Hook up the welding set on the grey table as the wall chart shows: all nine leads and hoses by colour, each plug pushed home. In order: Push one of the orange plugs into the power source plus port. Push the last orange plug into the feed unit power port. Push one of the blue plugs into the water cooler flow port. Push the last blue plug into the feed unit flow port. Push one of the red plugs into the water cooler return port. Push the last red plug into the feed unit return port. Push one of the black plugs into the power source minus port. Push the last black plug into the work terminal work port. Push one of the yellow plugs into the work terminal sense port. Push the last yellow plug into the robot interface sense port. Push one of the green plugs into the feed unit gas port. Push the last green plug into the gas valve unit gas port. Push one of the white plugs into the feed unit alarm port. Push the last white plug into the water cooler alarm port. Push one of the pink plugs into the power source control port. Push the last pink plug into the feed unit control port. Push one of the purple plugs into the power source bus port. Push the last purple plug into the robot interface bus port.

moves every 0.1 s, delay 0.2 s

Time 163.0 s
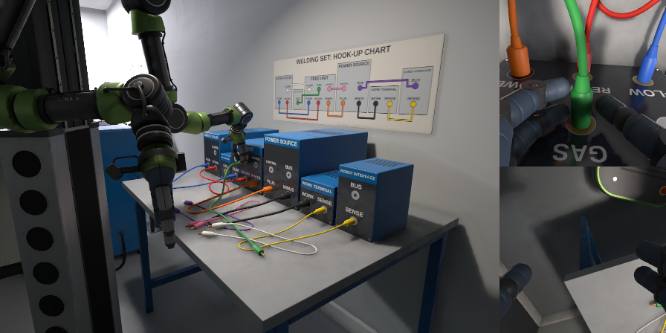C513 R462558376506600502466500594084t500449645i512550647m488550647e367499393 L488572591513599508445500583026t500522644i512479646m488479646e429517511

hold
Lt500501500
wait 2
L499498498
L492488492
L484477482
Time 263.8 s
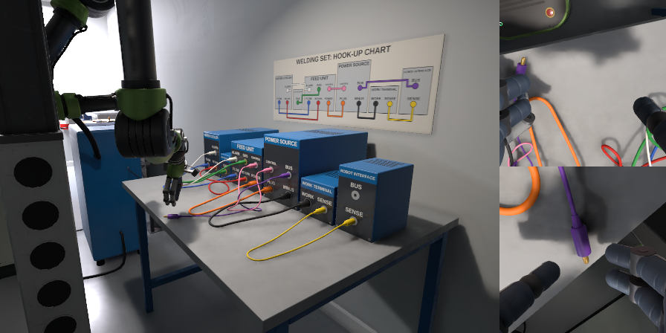C513 R430590504486599498490496401037t500473645i512527646m488526646e446518403 L404557529506600502469500595084t500551646i512450647m488449647e337499460

hold
hold
hold
R500510500t500503500i500497500m500496500
R500520500500500501500i500498500m500498500
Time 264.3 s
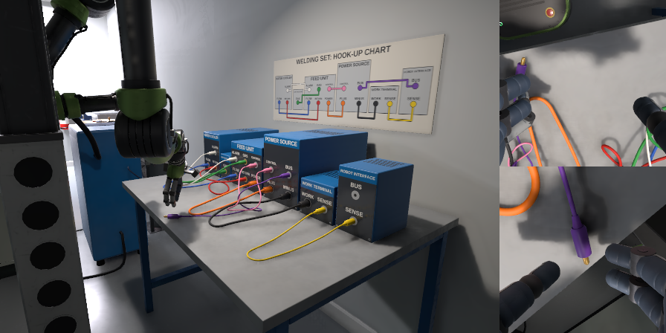C513 R430590504485599498490497401037t500473645i512527646m488526646e446518403 L404557529506600502469500595084t500551646i512450647m488449647e337499460

R500528500t500512497i500491498m500491498
R500529500t500502500i500498500m500498500
R500525500t500509497i500492498m500492498
R500520499t500496502i500502501m500502501
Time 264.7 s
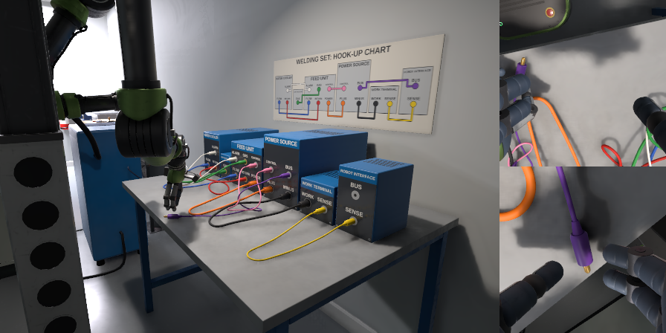C513 R430597504484599498490496401024t500480644i512522645m488521646e446518405 L404557529506600502469500595084t500551646i512450647m488449647e337499460

R500513499
R500506499
hold
hold
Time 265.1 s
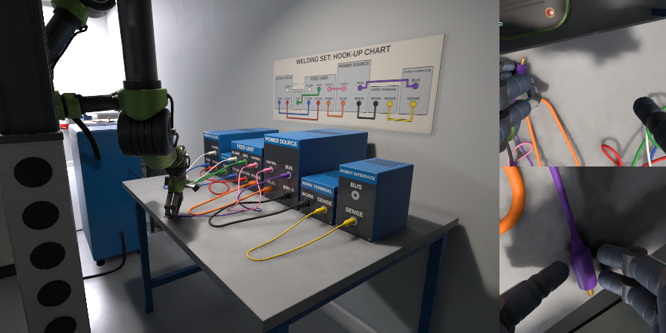C513 R430604504484599498490496401027t500478645i512522646m488521646e446518407 L404557529506600502469500595084t500551646i512450647m488449647e337499460

Rt500504500i500497500m500496500
Rt500505500i500496500
Rt500505500i500496500m500495500
Rt500505500i500496500m500495500
Rt500505500i500496500m500496500
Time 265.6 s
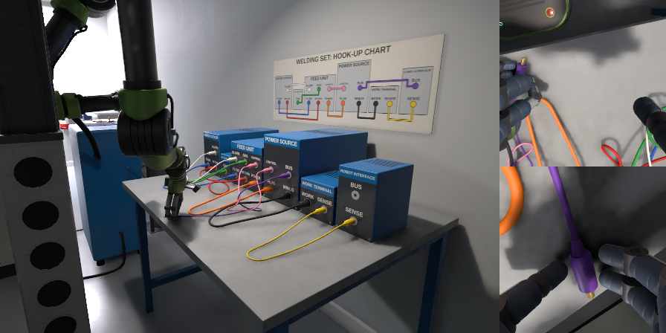C513 R430604504484599498490497401021t500481645i512520646m488519646e446518407 L404557529506600502469500595084t500551646i512450647m488449647e337499460

Rt500505500i500496500m500495500
Rt500499500i500496500m500501500
Ri500496500
Rt500511496i500494498m500491497
